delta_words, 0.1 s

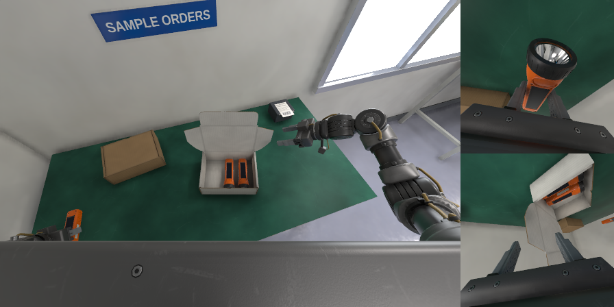R 220 582 459, -71 63 32, -43 -3 -90, 71. L -607 729 109, -15 91 39, -94 0 -35, 40. Base. Head 0 57. Camera 839, 0 84 54, 100 0 0

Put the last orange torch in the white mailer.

R right 0 L right 48 up 3 away 35 cw 3 close 10 B500500500 E500500
